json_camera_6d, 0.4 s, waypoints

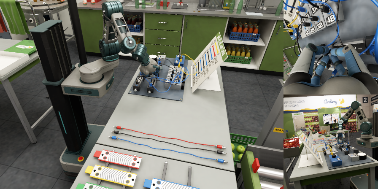R 74 -131 1301, 33 38 87, -91 38 18, 13, tips 0 -20 156, 13 0 154, 0 12 154, -19 0 156. Base. Camera 1584, -1 -81 -59
{"arm": {"position": [0.074, -0.131, 1.301], "rotation": [0.261, 0.845, -0.467, -0.908, 0.378, 0.178], "gripper": 0.013, "thumb": [0.000, -0.020, 0.156], "index": [0.013, 0.000, 0.154], "middle": [0.000, 0.012, 0.154], "ring": [-0.019, 0.000, 0.156]}, "base": [0.000, 0.000, 0.000]}

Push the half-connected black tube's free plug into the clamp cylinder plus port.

{"arm": {"position": [0.074, -0.128, 1.304], "rotation": [0.260, 0.845, -0.468, -0.909, 0.378, 0.177], "gripper": 0.000, "thumb": [0.000, -0.013, 0.153], "index": [0.008, 0.000, 0.151], "middle": [0.000, 0.007, 0.151], "ring": [-0.007, 0.000, 0.151]}, "base": [0.000, 0.000, 0.001]}
